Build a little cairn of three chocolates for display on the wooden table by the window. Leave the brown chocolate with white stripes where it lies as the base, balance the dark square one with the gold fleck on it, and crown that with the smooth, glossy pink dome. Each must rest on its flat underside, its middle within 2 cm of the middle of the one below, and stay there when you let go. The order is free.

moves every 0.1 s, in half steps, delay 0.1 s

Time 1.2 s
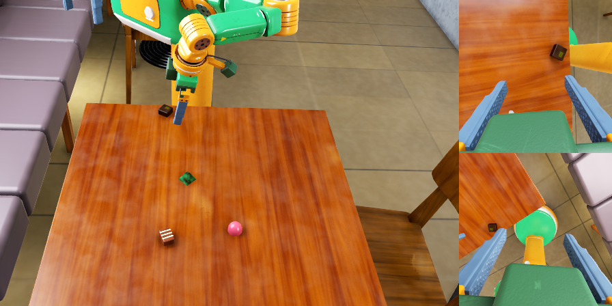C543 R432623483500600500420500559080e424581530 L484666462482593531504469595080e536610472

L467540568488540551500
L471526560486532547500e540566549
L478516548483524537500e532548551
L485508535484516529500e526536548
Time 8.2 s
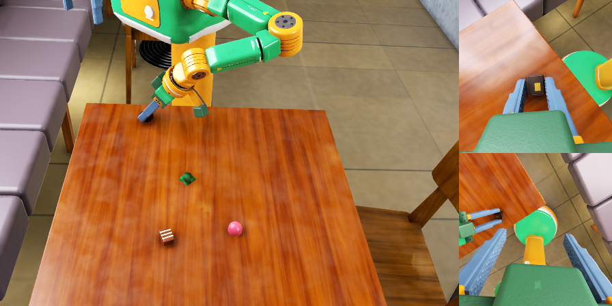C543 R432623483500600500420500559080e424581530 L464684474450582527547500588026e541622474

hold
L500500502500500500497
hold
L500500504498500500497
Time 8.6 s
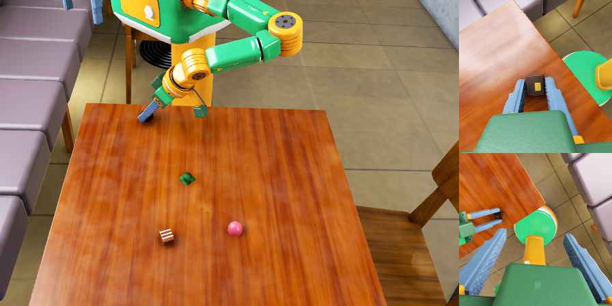C543 R432623483500600500420500559080e424581530 L464684474450582527547500588026e541622474

hold
L500500502500500500500
hold
hold
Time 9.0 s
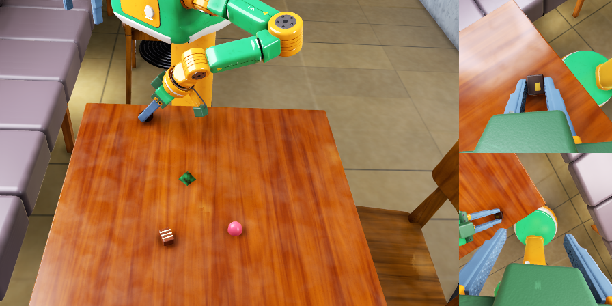C543 R432623483500600500420500559080e424581530 L464684474450582527547500588024e541622474

hold
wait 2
L500488502
L502478498
L506466478498498500500
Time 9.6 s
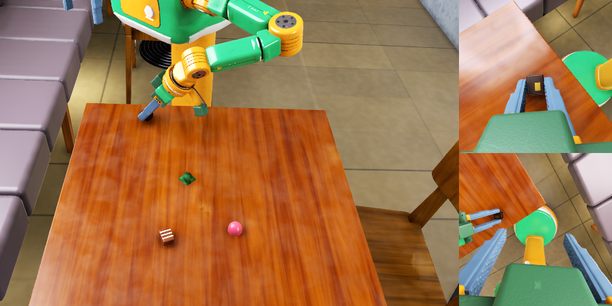C543 R432623483500600500420500559080e424581530 L464682474450582527547500588023e541622475

L509460457498494500500
L513468439500482500500
L514480429500470500500
L512488427500464500500
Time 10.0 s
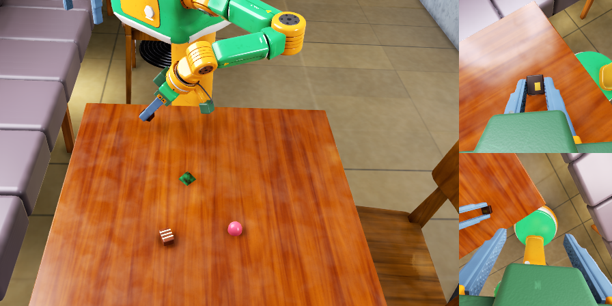C543 R432623483500600500420500559080e424581530 L466676464447582522539500592023e542622476

L512492427500462500500
L511494431498464498500
L513496433498464498500
L513496435498462500500
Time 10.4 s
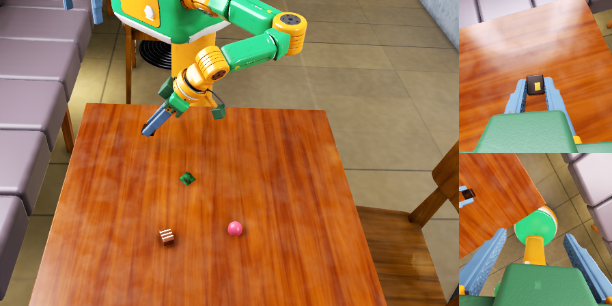C543 R432623483500600500420500559080e424581530 L469674448444582508514500599023e542623476

L511498435498462500500
L511498437498462500500
L513498439498462500500
L515498437498462500500
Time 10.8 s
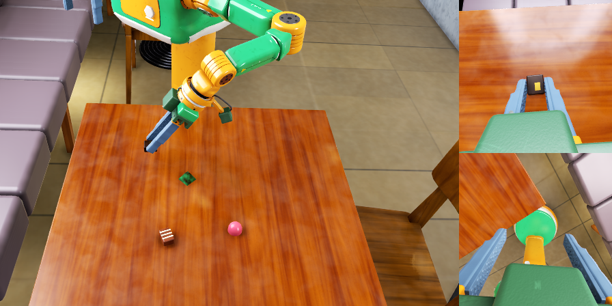C543 R432623483500600500420500559080e424581530 L472673434443582493487500599023e542622475

L513500439500464500500
L513500441500464500500
L513500439498462500500
L515500439498462500500
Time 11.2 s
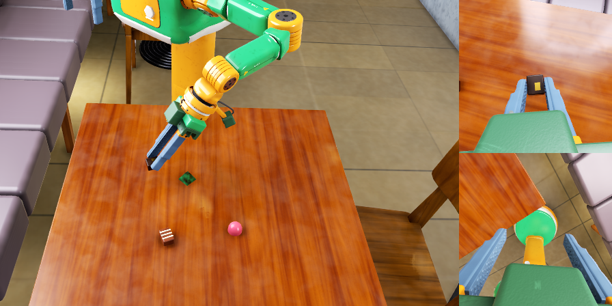C543 R432623483500600500420500559080e424581530 L475673421447582478462500592023e540619473

L517500439498464500500
L515502439498464500500
L515502437500462500500
L517502435500462498500
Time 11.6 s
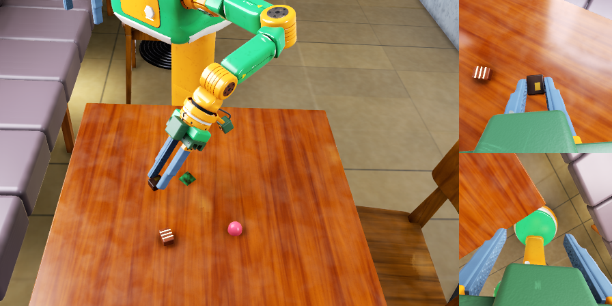C543 R432623483500600500420500559080e424581530 L478674408455582465439500579023e536616470

L517502433498462498500
L517504431498464500500e448480474
L519506431498464500500e440486471
L519504437498468500500e444498476
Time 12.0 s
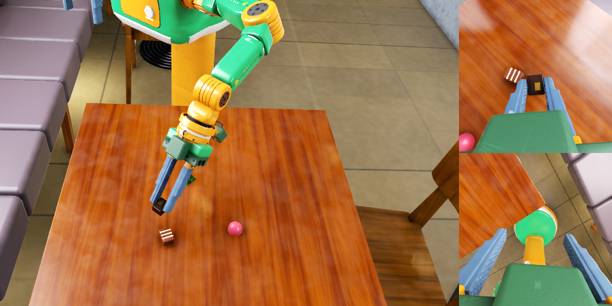C543 R432623483500600500420500559080e424581530 L482674393466582455420500560023e527612465

L514504451498476500500e450508478
L506500472498486500500
hold
L502498502
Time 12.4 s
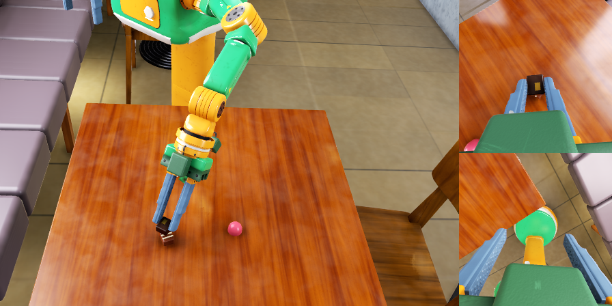C543 R432623483500600500420500559080e424581530 L485675384473582450412500548023e517612461

hold
L500500502
hold
L500504506
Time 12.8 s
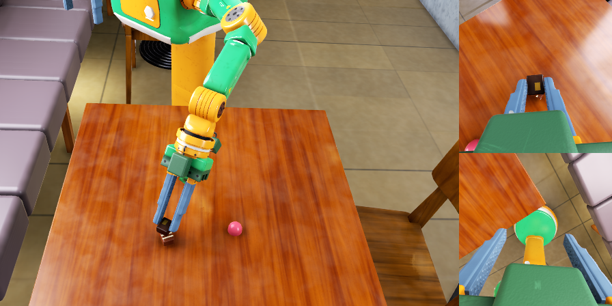C543 R432623483500600500420500559080e424581530 L485675383473582449412500547023e517612461

L502510506
L502512506
L502514506
L502512506
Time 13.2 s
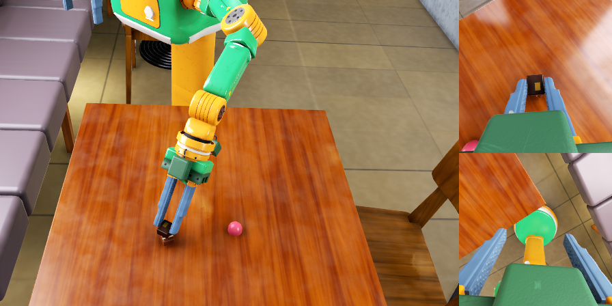C543 R432623483500600500420500559080e424581530 L485677384473582449412500548023e517613461

L502508504
L500506504
L500504504
hold
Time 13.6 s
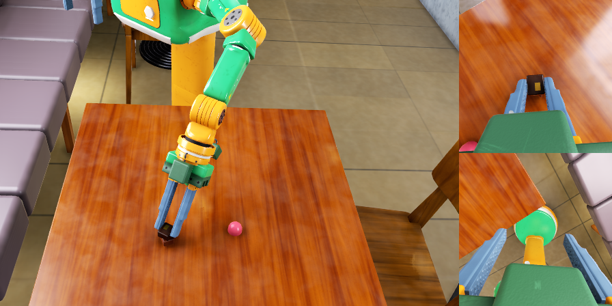C543 R432623483500600500420500559080e424581530 L485679384473582449412500547024e516613461

hold
hold
hold
Le490496497
L498498506
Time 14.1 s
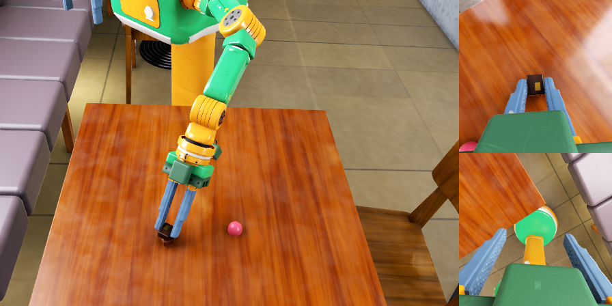C543 R432623483500600500420500559080e424581530 L485680384473582449412500548024e516613460

hold
hold
L500498504500500500525
hold
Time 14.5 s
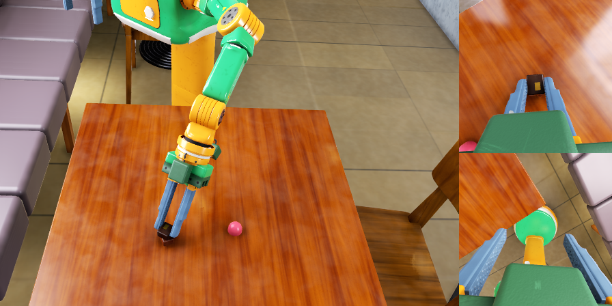C543 R432623483500600500420500559080e424581530 L485680384473582449412500548023e515612460

hold
hold
hold
L500488504
L502474504
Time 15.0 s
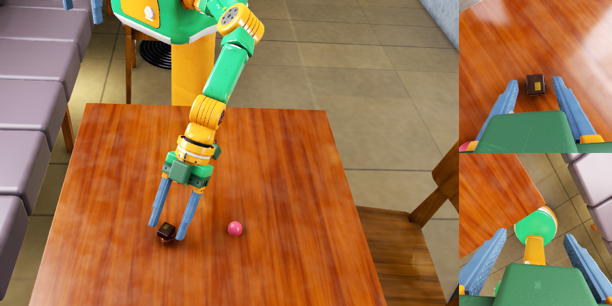C543 R432623483500600500420500559080e424581530 L485680384473582449412500547048e515612460

L525460508500496498500
L553454514500492498503
L579466518498486500500
L593486521498482500500
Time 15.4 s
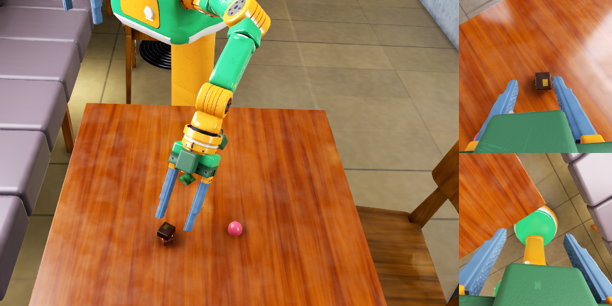C543 R432623483501600500420500559080e424581530 L491672385475582449411501545051e520608463

L597502520500480500500
L597510520500480498503
L581520518500484498500
L557526515500488498500
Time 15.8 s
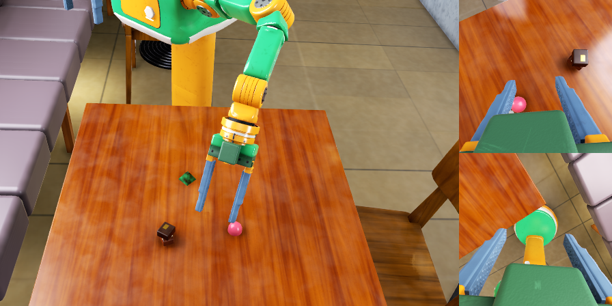C543 R432623483501600500420500559080e424581530 L511672389481582445406500533054e532608470

L531520510500492498500
hold
hold
hold
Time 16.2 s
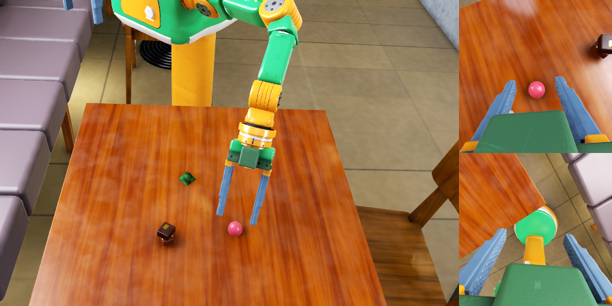C543 R432623483500600500420500559080e424581530 L518676390485582444404501528054e536610472

L502498504
hold
L502504504
L500518504
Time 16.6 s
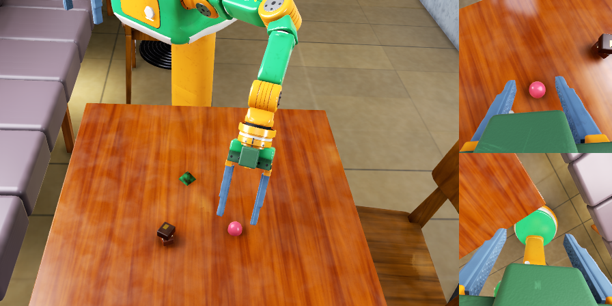C543 R432623483500600500420500559080e424581530 L519676390485582445404501527054e536610472

L500528504500498500485
L502530504
L502524504500500500494
L500516504
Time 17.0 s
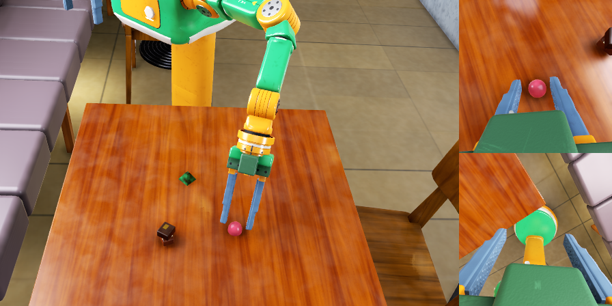C543 R432623483500600500420500559080e424581530 L519681390486582445404501527039e535612470

L500510506
hold
hold
hold
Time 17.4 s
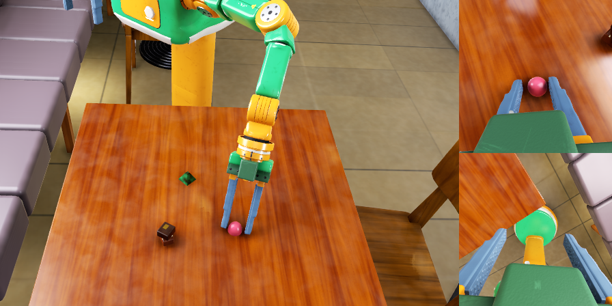C543 R432623483500600500420500559080e424581530 L519684390485582445404501527036e534613470

hold
L500498504500500500493
hold
hold
hold
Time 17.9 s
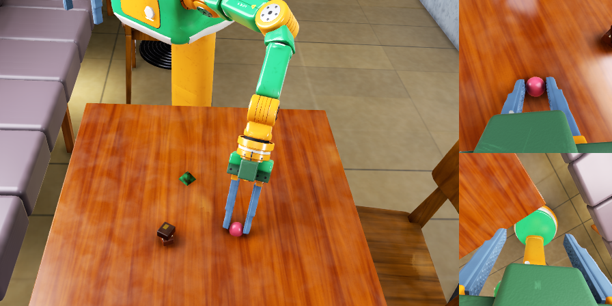C543 R432623483500600500420500559080e424581530 L519684390485582445404501527029e534614470

L498496504500500500497
hold
L500498504500500500497
hold
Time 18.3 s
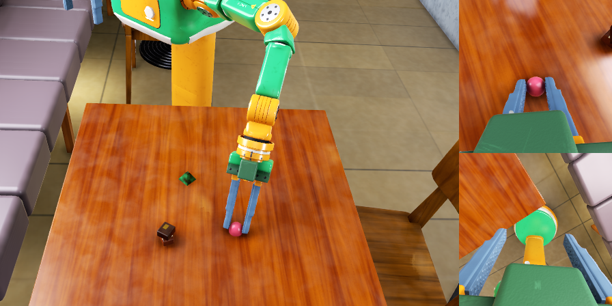C543 R432623483500600500420500559080e424581530 L519684390485582445404501527026e534613470

hold
hold
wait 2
L500490506
L498478506
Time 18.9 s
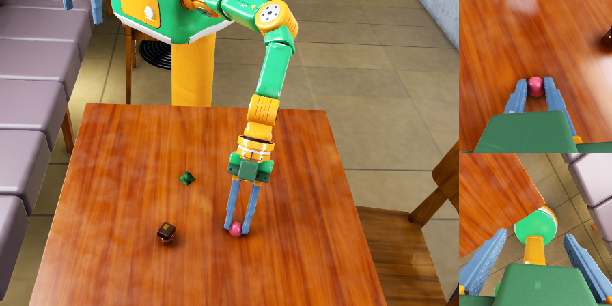C543 R432623483500600500420500559080e424581530 L519684390485582445404501527024e534614470

L494460504
L484448501
L460448497
L434456493e457458485
